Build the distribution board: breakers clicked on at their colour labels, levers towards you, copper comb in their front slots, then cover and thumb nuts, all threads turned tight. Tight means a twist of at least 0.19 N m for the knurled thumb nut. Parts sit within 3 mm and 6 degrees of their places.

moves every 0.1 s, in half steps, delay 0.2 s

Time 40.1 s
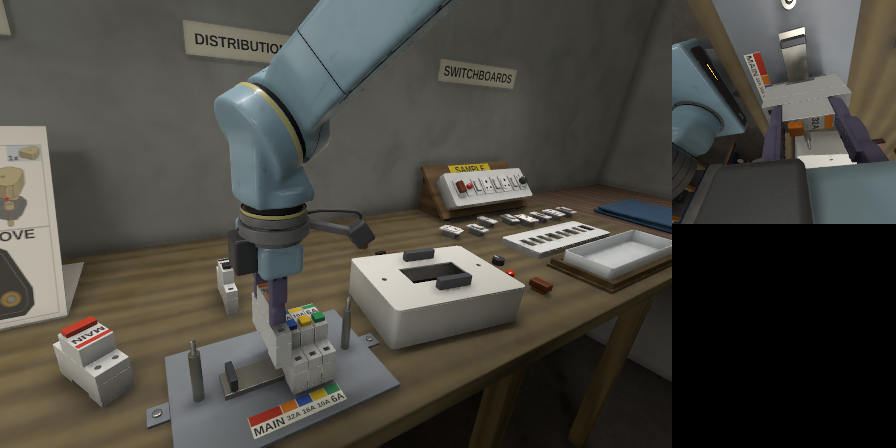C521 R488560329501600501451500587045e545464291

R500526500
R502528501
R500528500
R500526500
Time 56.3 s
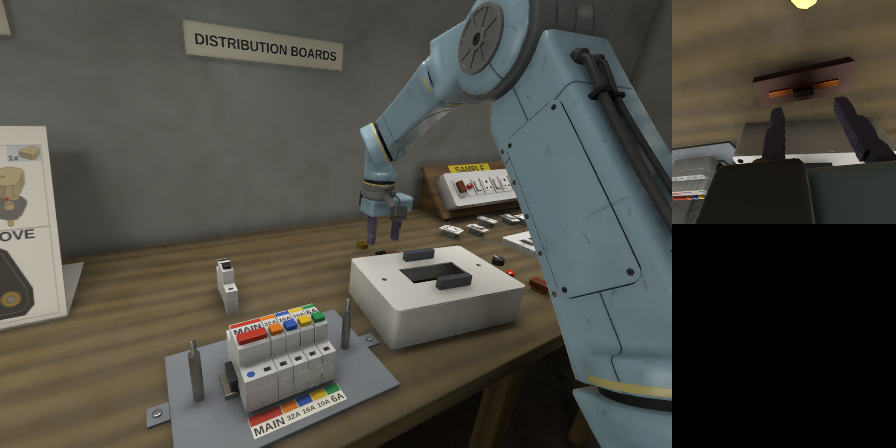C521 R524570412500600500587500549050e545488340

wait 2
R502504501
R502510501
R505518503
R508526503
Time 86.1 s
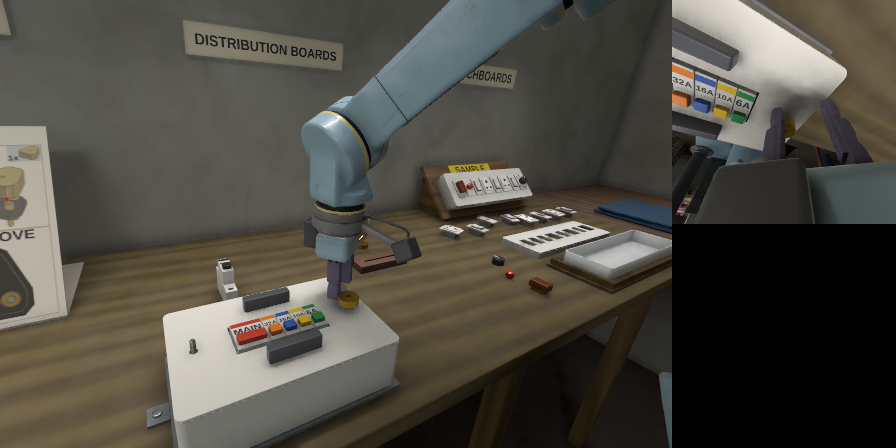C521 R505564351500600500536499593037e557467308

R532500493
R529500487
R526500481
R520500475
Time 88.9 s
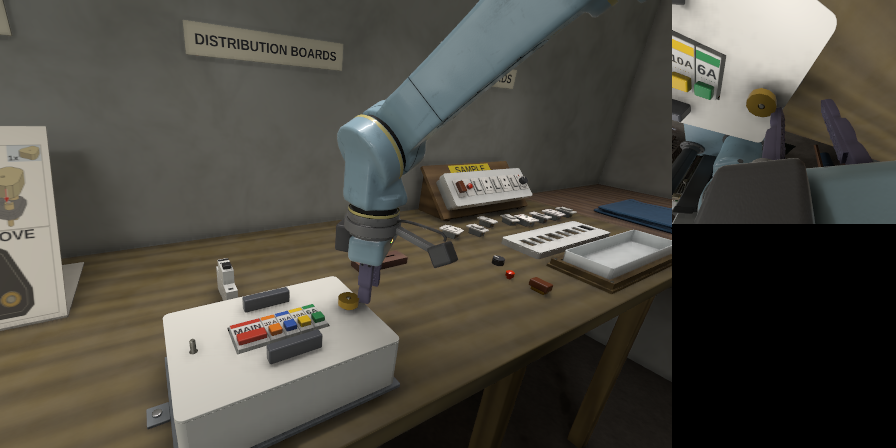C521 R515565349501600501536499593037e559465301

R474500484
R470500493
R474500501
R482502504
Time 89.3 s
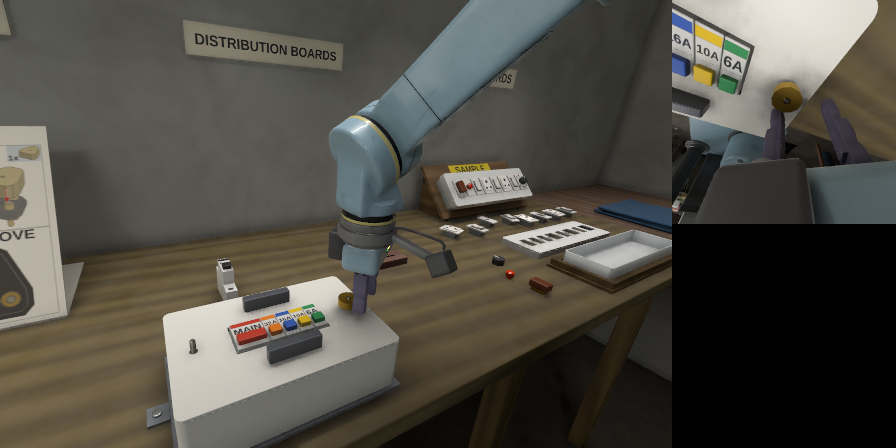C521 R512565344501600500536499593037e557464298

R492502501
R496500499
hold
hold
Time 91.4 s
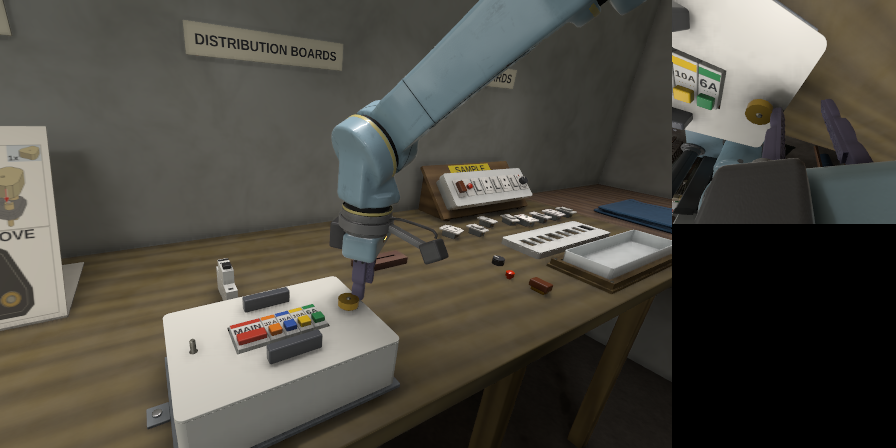C521 R514565352500600501536499593037e560466304

R496500465
R487500471
R475500480
R468500489
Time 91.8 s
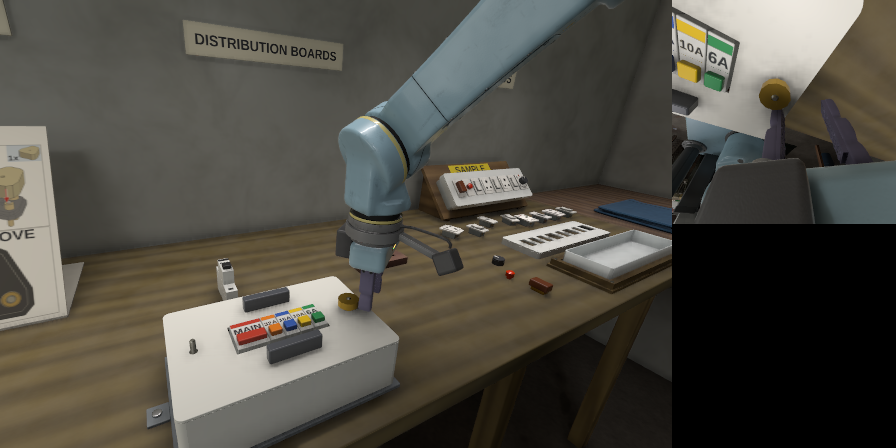C521 R515565345500600500536499593037e559464298

R473502503
R483502510
R491500509
hold
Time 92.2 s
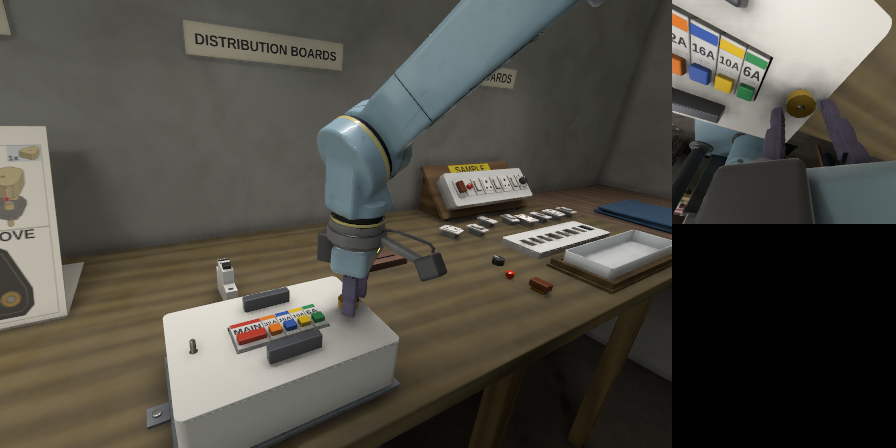C521 R509565343500600500536499593037e557464299

hold
hold
hold
R501500496500484500500
R502502494500464500500
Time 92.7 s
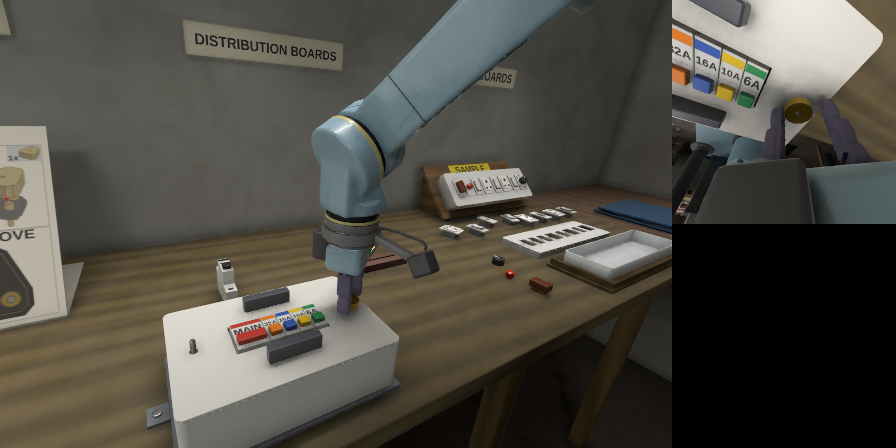C521 R508565344500600500536500593037e557465301

R508500496500438500500
R513500499500414500500
R515500503500400500500e525504513
R513502507500398500500e531508522
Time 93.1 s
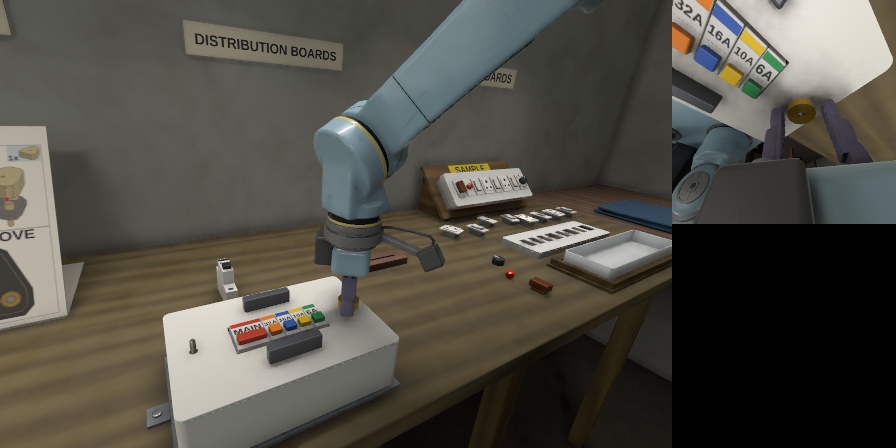C521 R509565343500600500501500600037e558465301

R510500510500420500500
R503500510500450500487
R498500506500474500500
R499500502
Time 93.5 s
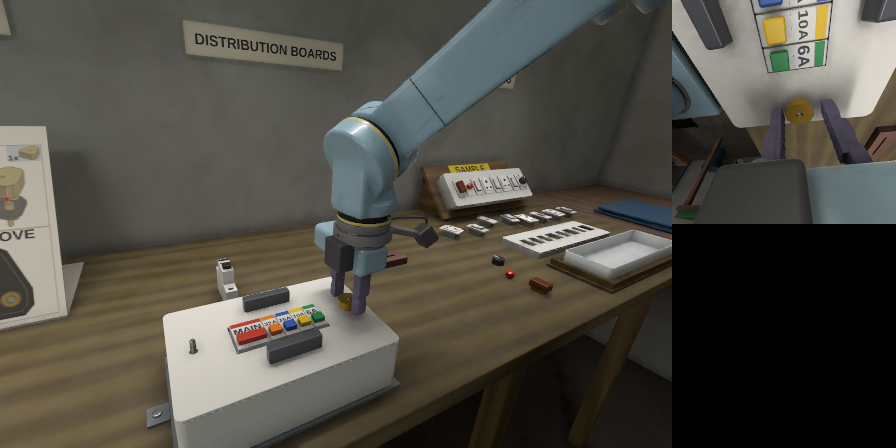C521 R511565345501600500440500580037e563466304

hold
R499500502500502500500
R498500499500518500500
R496500499500540500496
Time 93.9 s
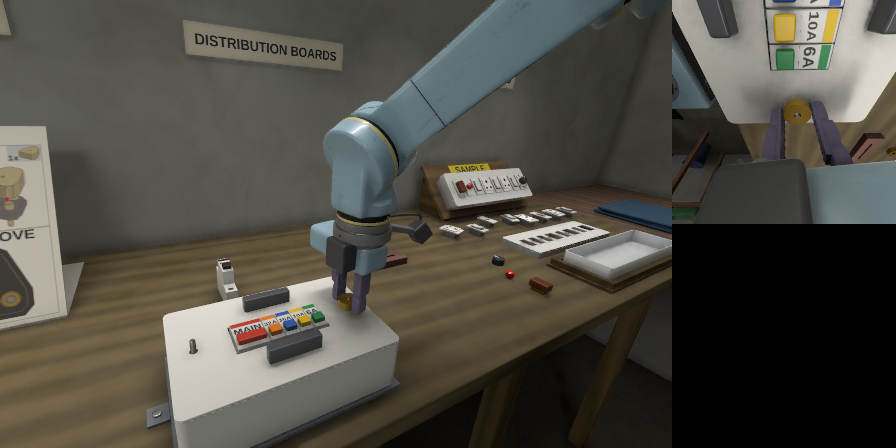C521 R511565345501600500435500576027e564467305

R492500497500568500500
R490500497500592500500
R488500499500602500500
R489500502500604500500
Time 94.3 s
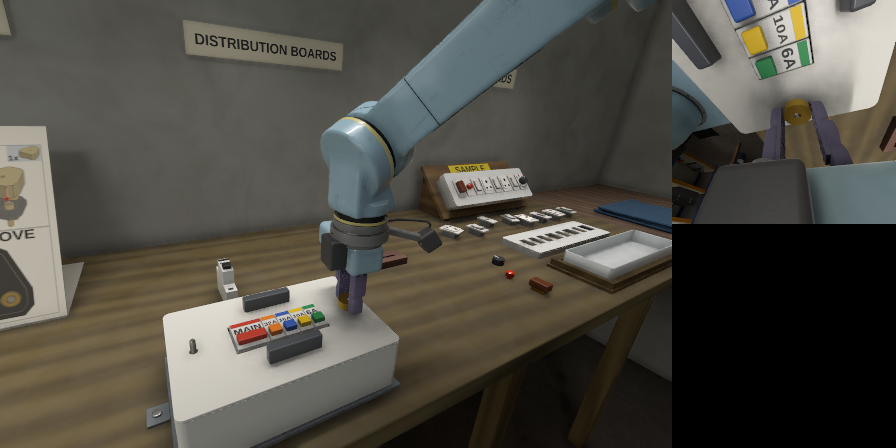C521 R510565344501600500467500595027e562466304

R490500503500602500500
R491500506500600500500
R493500507500602500500e489500502
R494500508500602500500e491502506
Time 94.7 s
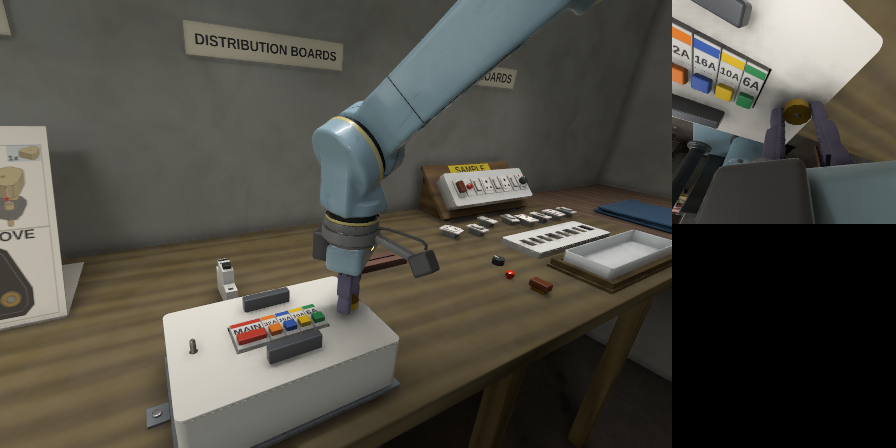C521 R508565345500600500542500591027e557465301

R496500509500602500500
R497500510500604500500
R499500512498606499500
R502500511498606499500
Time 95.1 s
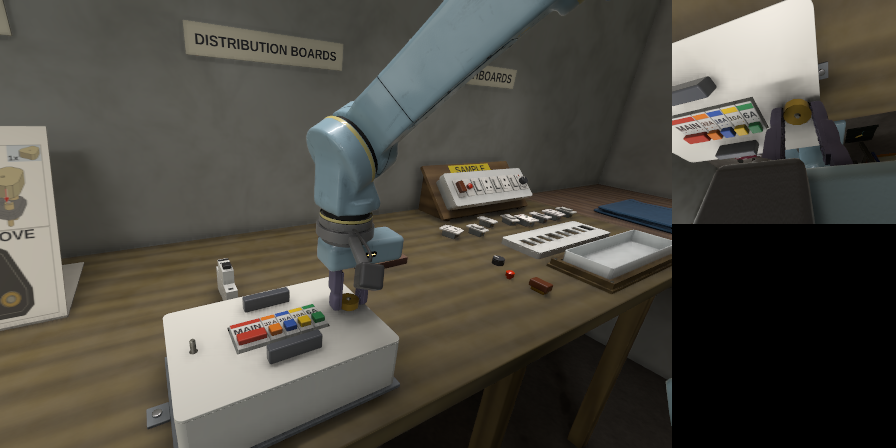C521 R506565346500600501593500536027e554465301

R503500512498608499500
R506500512500608500500
R509502511500608500500
R511502508500606500500
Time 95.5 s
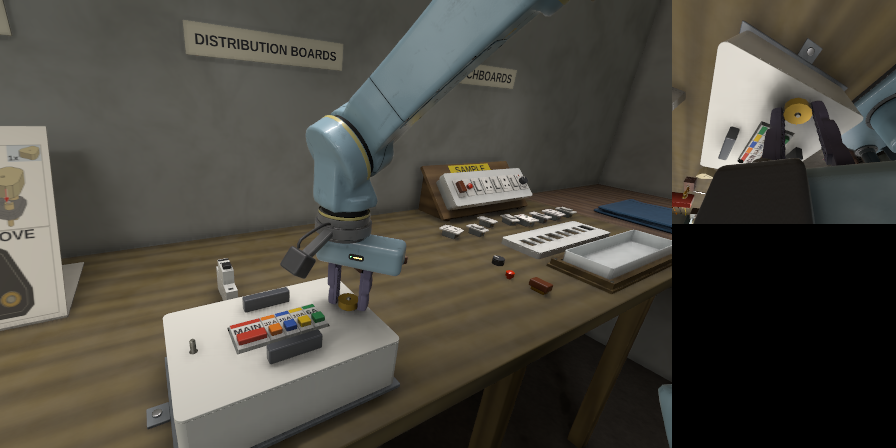C521 R506565349500600500591500458028e551465302

R511500505500608500500
R512500504500608500490e501500496
R513500499500606500490
R514502498500606500490
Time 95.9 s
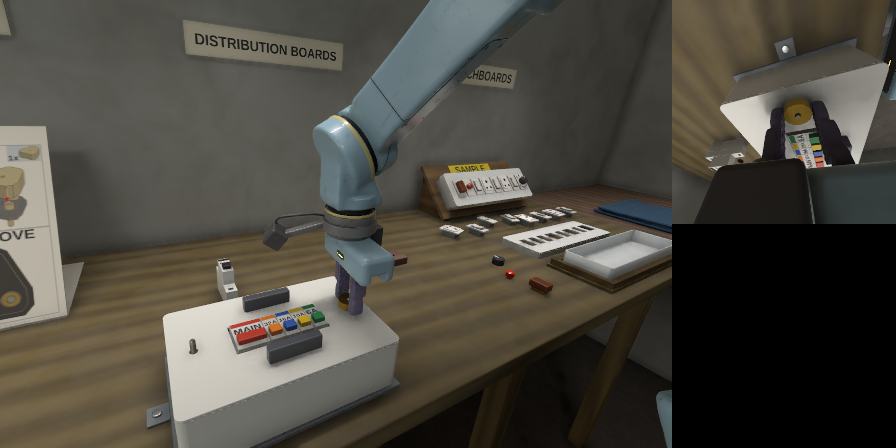C521 R508565351500600501533500406028e549465300

R511500498500606500490
R511500495499606502490
R509500494500592500490
R506500492500570500490
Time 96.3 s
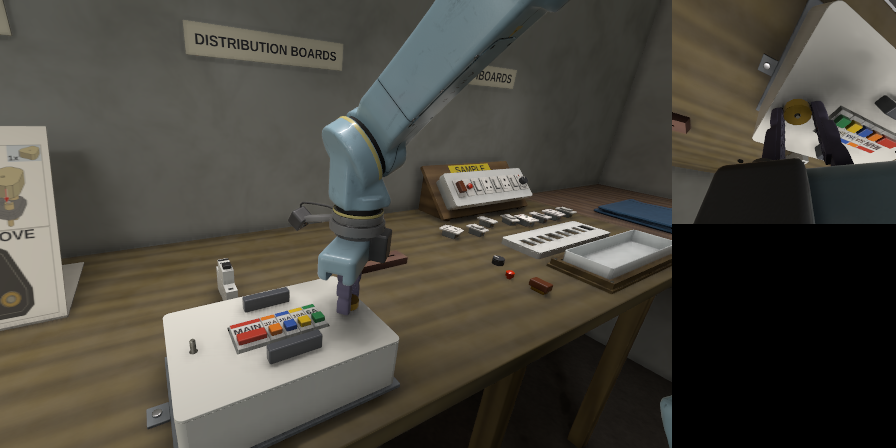C521 R511565351501600500457500410028e549465299

R503500495500542500490
hold
R500500500500502500500
hold
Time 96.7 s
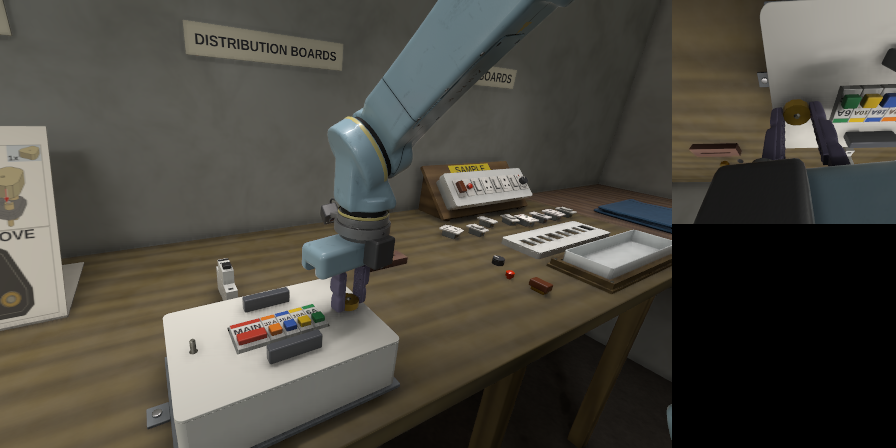C521 R512565350500600500422500437026e549465297

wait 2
R501500498500518500500
R501500498500532500500
R502500497500532500500
R501500498500522500500e490498490
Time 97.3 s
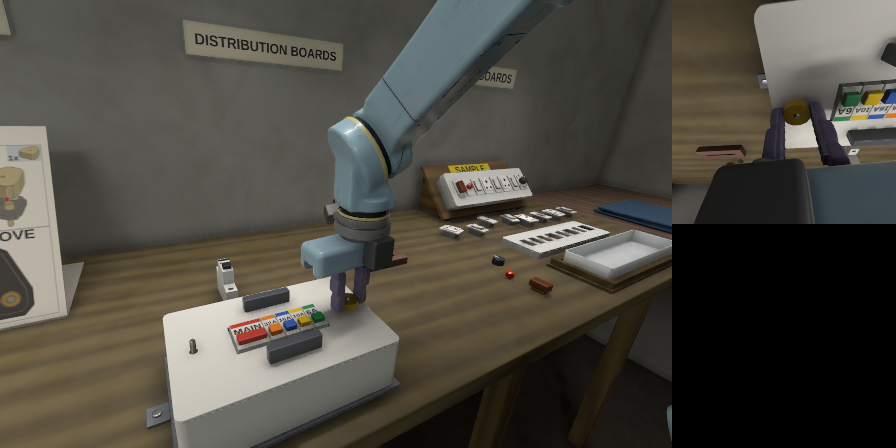C521 R512565349500600500418500443026e549464296

R500500497500516500500e481498486
R500500497500516500500e477500484
R500502497500516500500e477500484
R498500499500516500500e478500486
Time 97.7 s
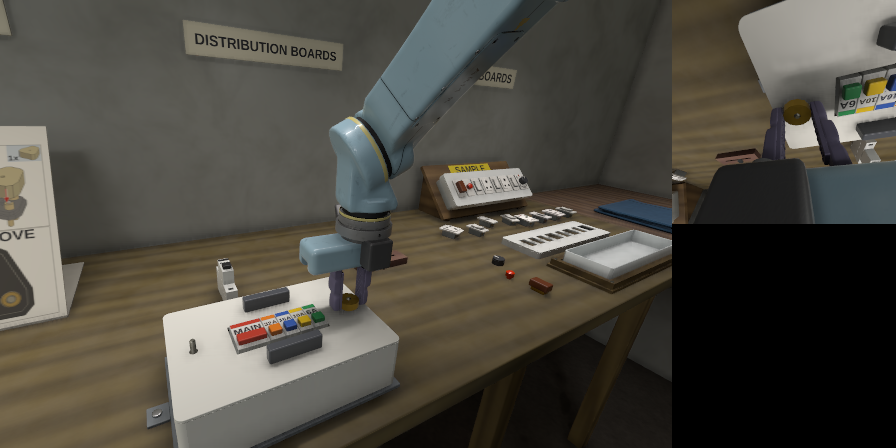C521 R512565349500600500410500456027e546464295

R498500499
hold
hold
R498500499500502500510
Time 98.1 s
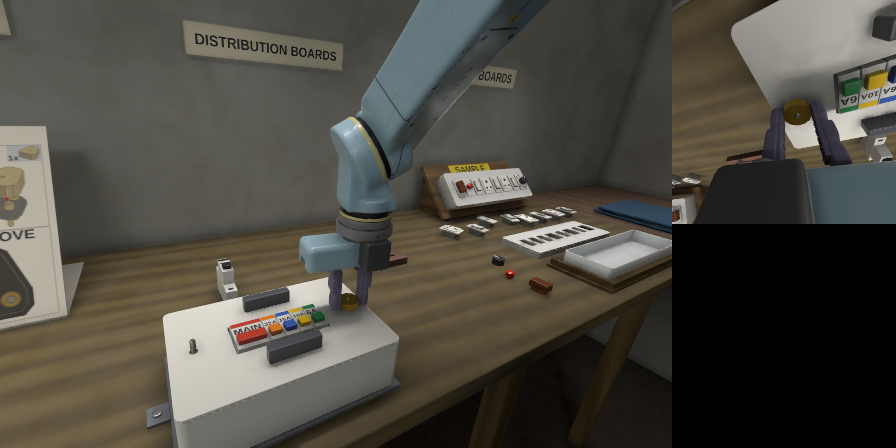C521 R512565349500600500407500463027e542464292

R498500499500502500509
hold
hold
R498500499
R500500500
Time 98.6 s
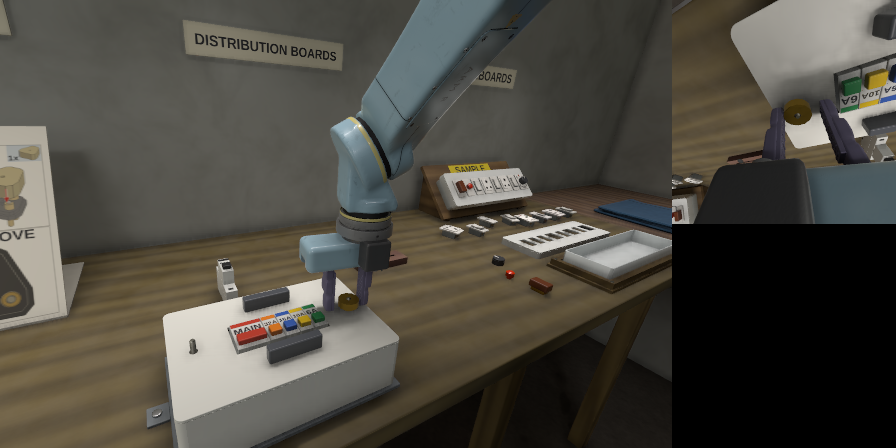C521 R512565349501600500407501464036e542464292

R503492500
R503474500
R502456501
R501446506500498500500
R501450513500488500514
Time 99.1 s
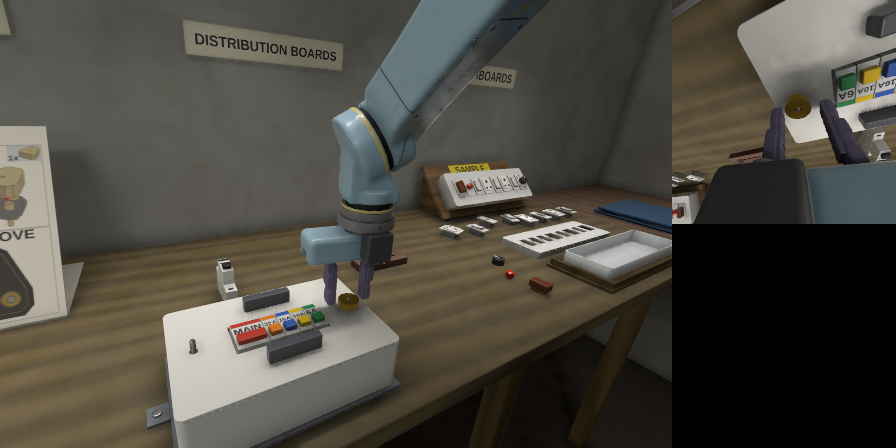C521 R513561349500600500407500464036e544464291

R502468528500472500500
R501486547500454500500
R499496566500438500500
R500500576500426500500
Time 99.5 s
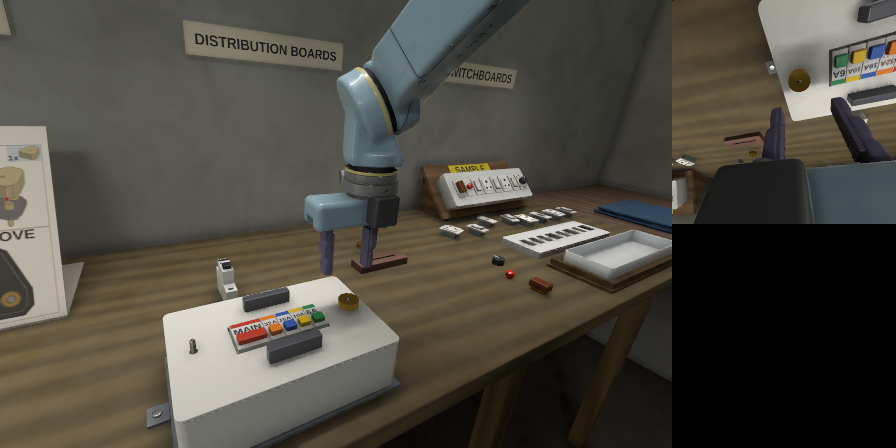C521 R513552353500600500413500451050e547463289

R497502579500420500500
R496500578500418500500
R496500578500416500500
R494500580500412500500
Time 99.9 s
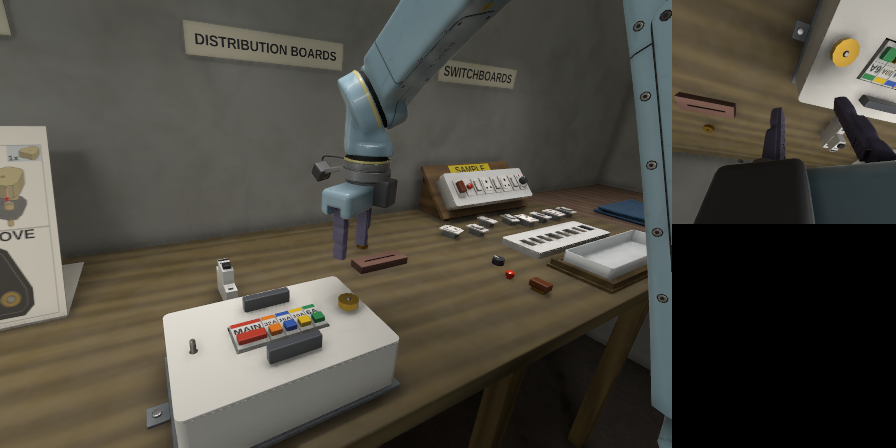C521 R513552369500600500452500412050e541466300

R494500580500410500500
R493502579503408500500
R494502574502406501500
R496500571500406500500
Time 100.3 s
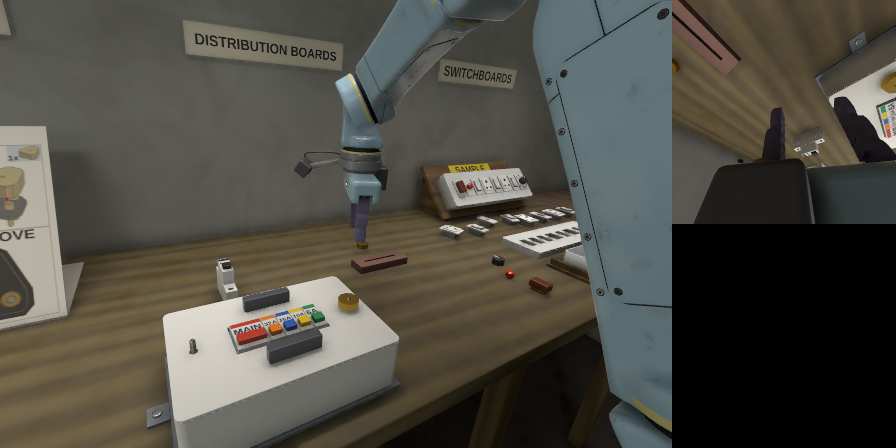C521 R512552387500600499516499401050e538472313

R497500572500406500500
R499508570500404500500
R501516567502404501500
R505532568502400501500
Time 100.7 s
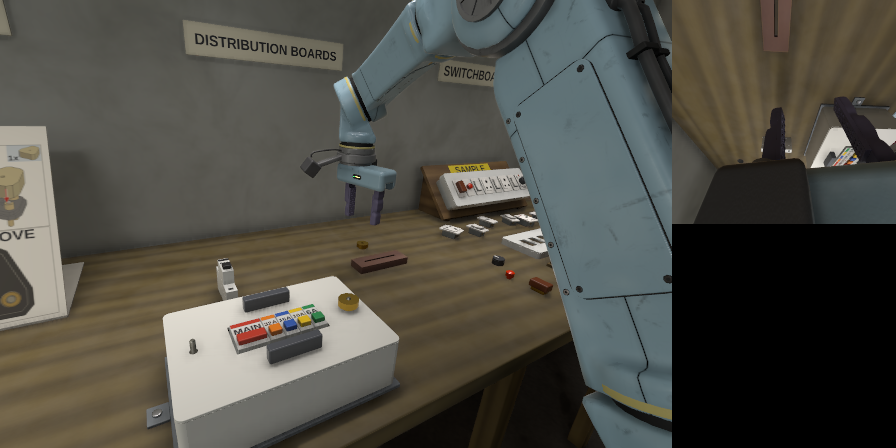C521 R511552403500600499576499435050e538479327

R508548567503398500500
R511564570501398498500
R515570568500400500500
R517570559500412500500
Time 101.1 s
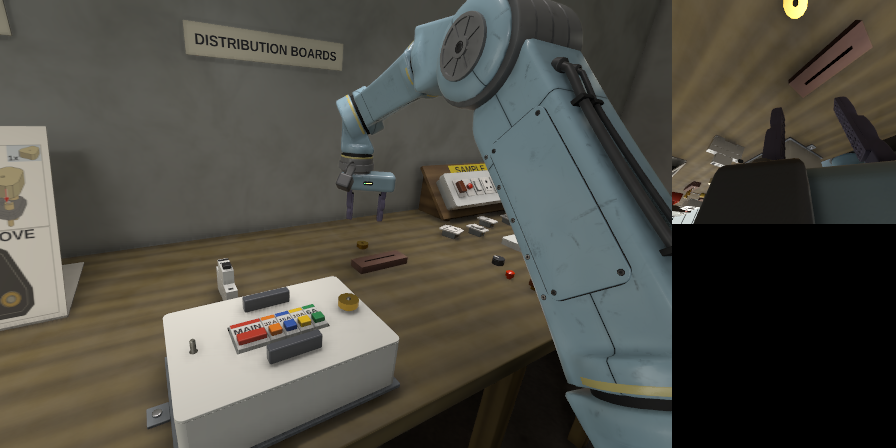C521 R513560417501600500600499505050e541490341

R517560549502428501500
R512542535502448501500
R506524522502470501500
R501510508501486498500
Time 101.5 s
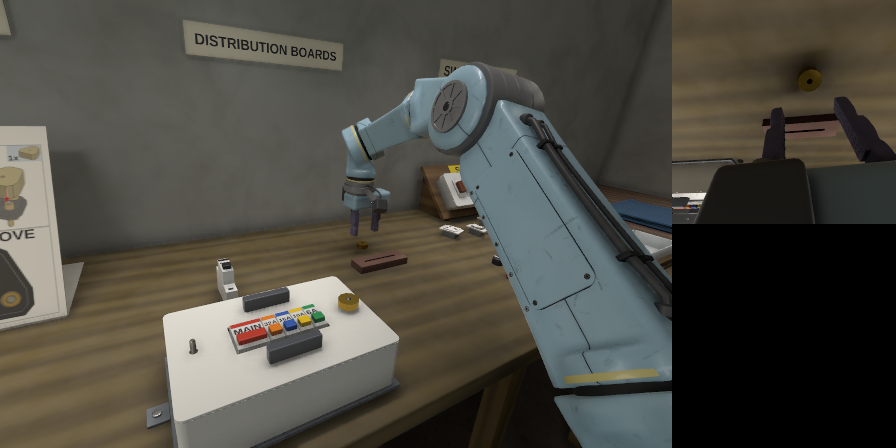C521 R517574430500600500579500561050e544504355

hold
hold
R502500501502500501500
hold
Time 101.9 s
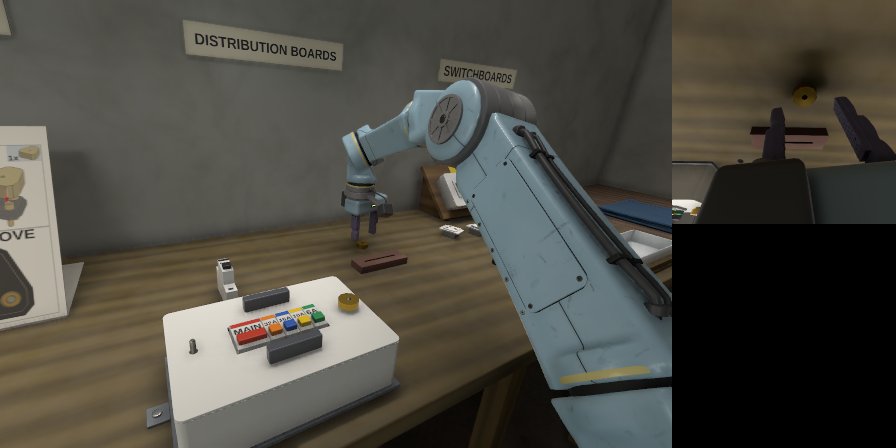C521 R517576431501600500573499569050e545507357

R500500500
hold
hold
R502506501
R503514502
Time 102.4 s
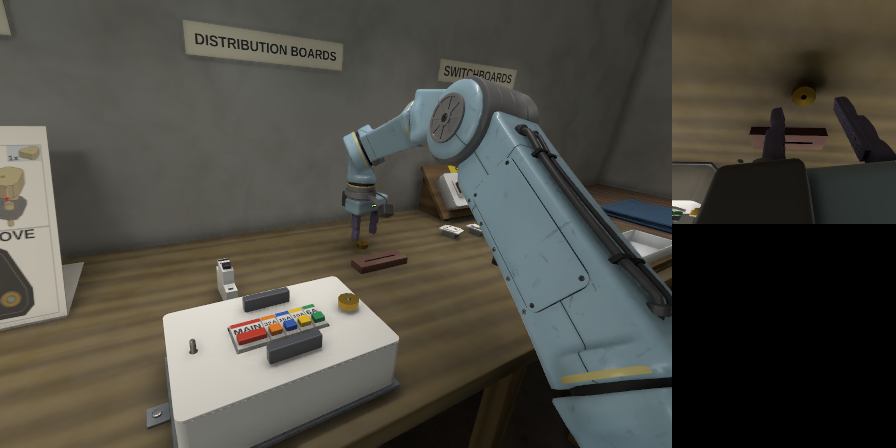C521 R517576432500600501572499569050e545507357

R505524506
R507530507500502500500
R507526507
R504518505500502500500
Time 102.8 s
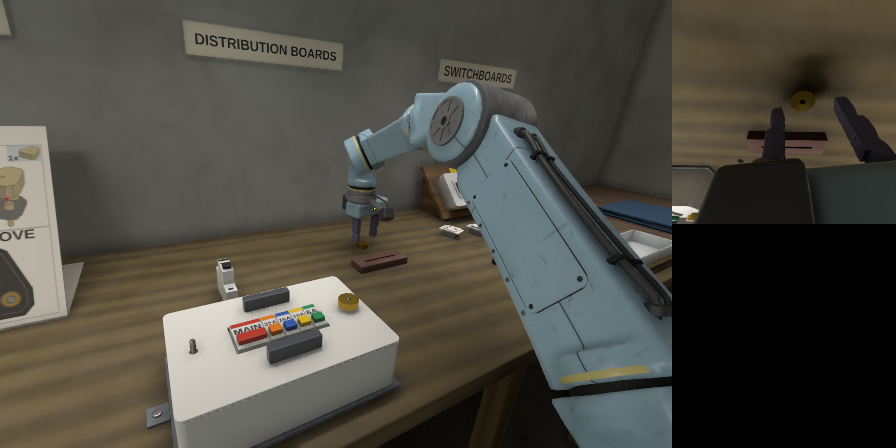C521 R518579432500600500572499569050e545508358

hold
R500502500
R500500500500500500460
R500500500500500500460
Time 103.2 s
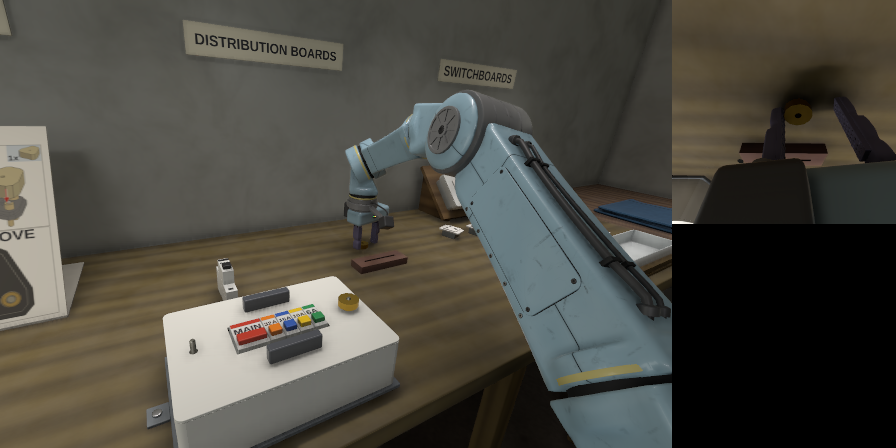C521 R519583433500600500573499568050e546511359

R500500500500500500460
R500498500500500500465
hold
R500500500
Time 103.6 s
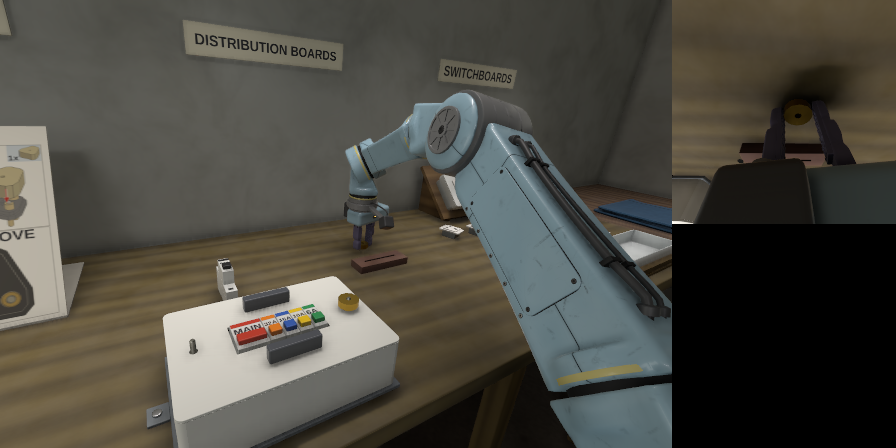C521 R519583433500600500573499568027e546511359

hold
hold
R500490500
R500476500
R499450494500496500500
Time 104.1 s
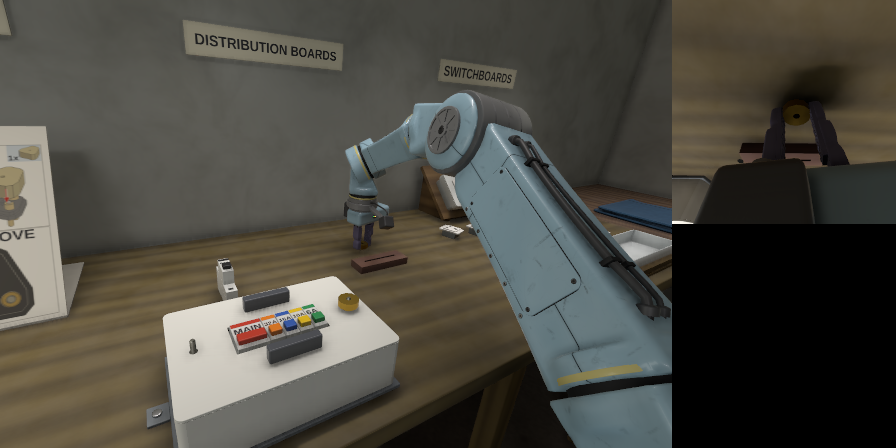C521 R519583433500600500573499568025e546511359

R497426488500490500500
R489410467500472500500
R480408446498454499500
R472424423498434499500
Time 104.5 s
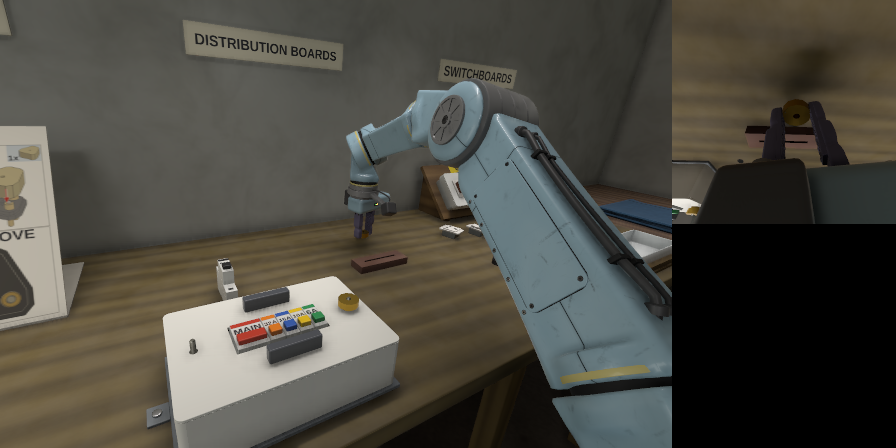C521 R518573432500600500571499570025e546507357

R464446406500418500500
R466470397500410500500
R463488394500406500500
R461498396500404500500e523454448
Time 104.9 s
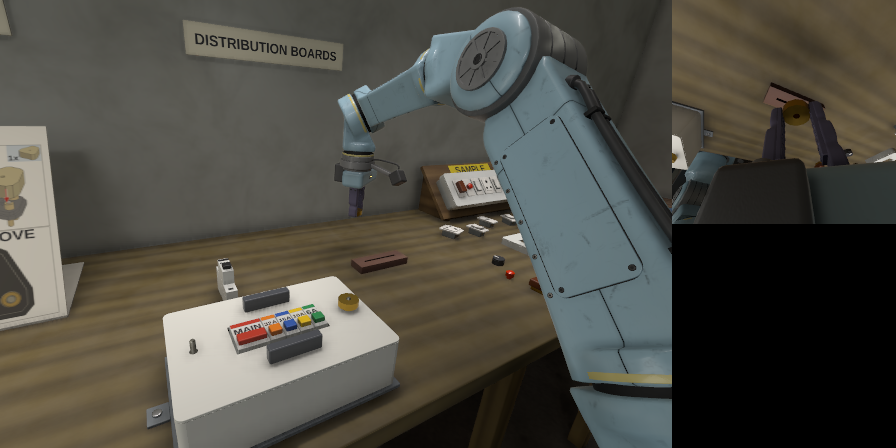C521 R512557417501600500531499595025e547491344

R461500396497404500500
R462500399497406500500
R458500401500406500500
R458500404500406500500
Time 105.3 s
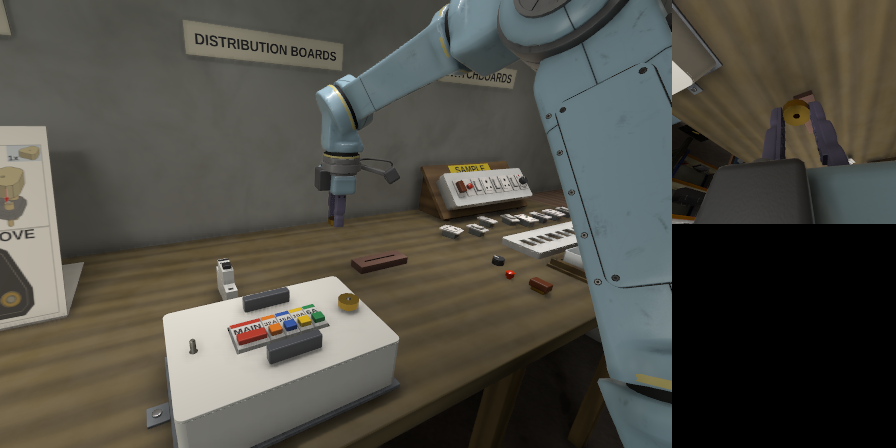C521 R504556394501600500461500592025e551480332

R457500405499406502500
R456500404499404502500
R454498406500404500500
R450498408500406500500
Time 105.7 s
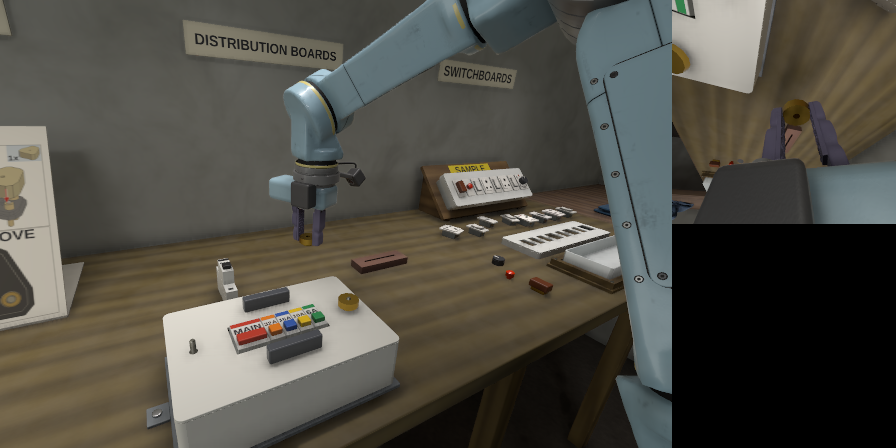C521 R494556373501600501410500543025e552475323

R449500407498406499500
R447500405498406499500
R444500406499406502500e487504505
R448500411499412502500e483508513
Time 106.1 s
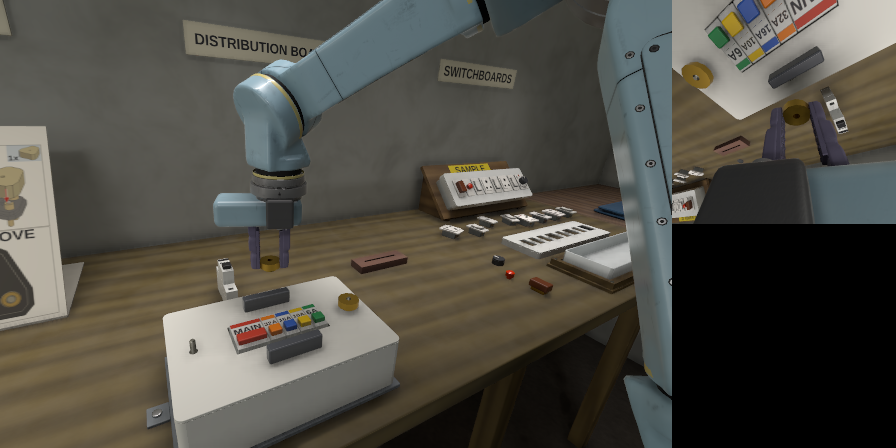C521 R484556352501600501404501473025e550472318

R454500420498422499500e482520532
R464502437498440499500e486526544
R475506460499460502500e488526541
R485510480499480502500e492520531
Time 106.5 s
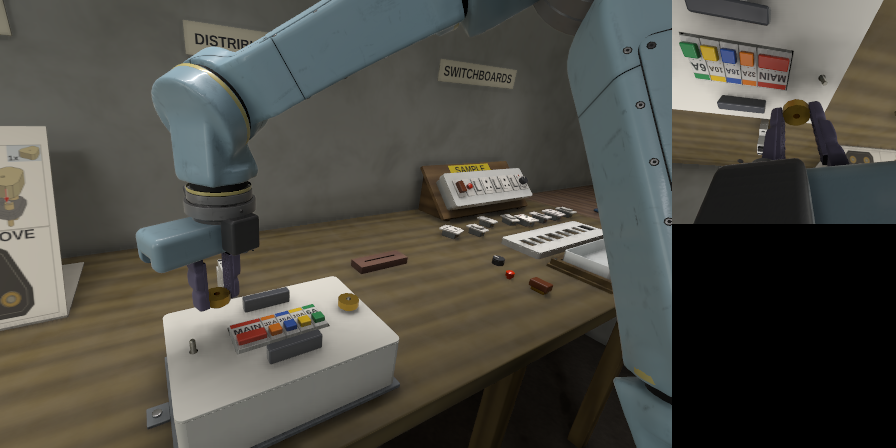C521 R472556333501600501441501419025e547474321

R495512494500494500500e495516524
R500510500
hold
R500500500
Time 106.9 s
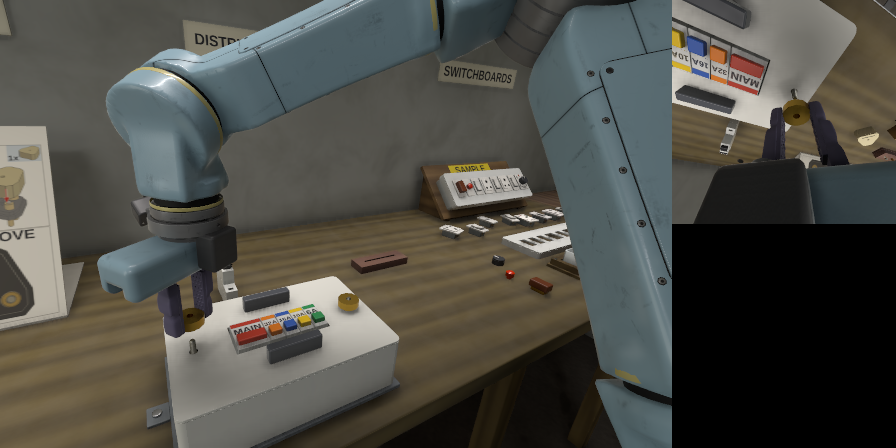C521 R468558327500600500458501409025e545479328

hold
R500500500
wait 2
R500504500
R500506500
R500508500
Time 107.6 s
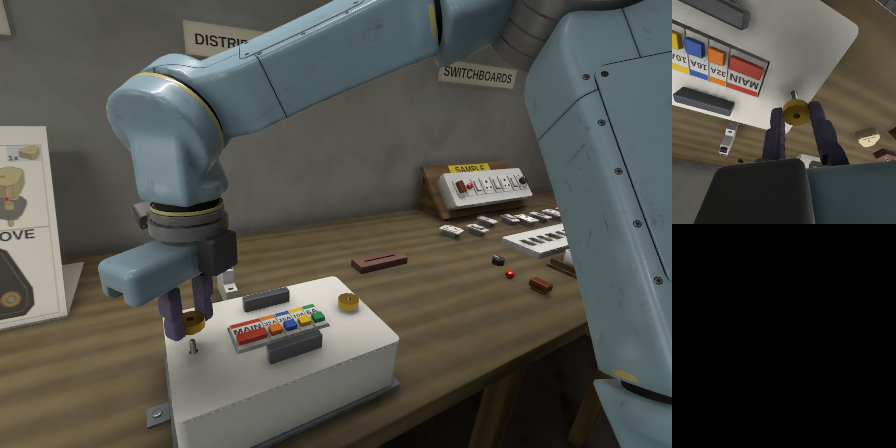C521 R468558327500600501458501409025e545479329

R500508500
R498512499
R498516499
R500518500
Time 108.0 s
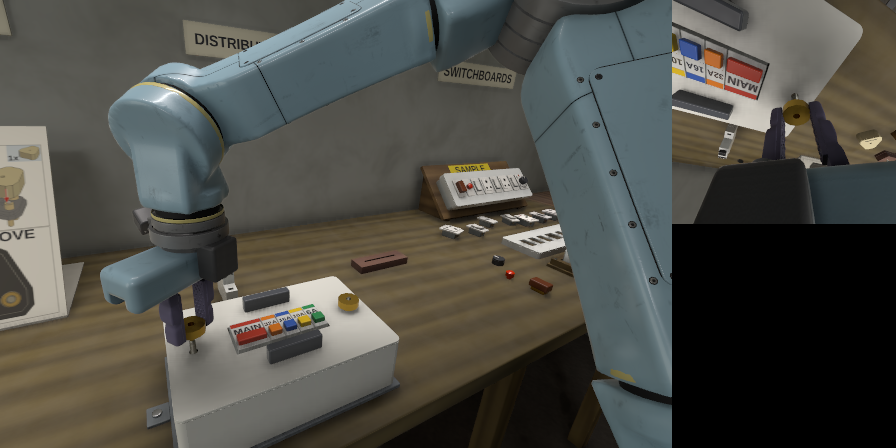C521 R468560327500600501458501409025e545479329

R500516500
R500514500
R500510500500502500500
R501506498500516500500
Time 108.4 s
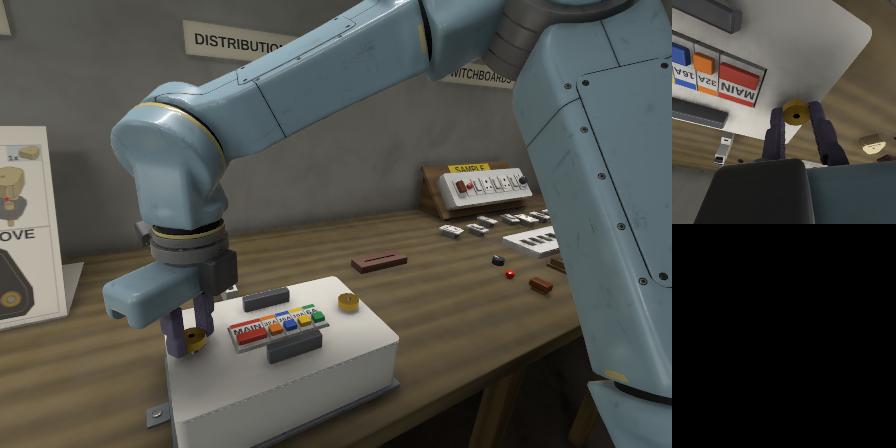C521 R468564327500600500458501409025e544481331

R504506498500536500500
R506506495500568500500
R507506493500596500500
R507506490500606500500
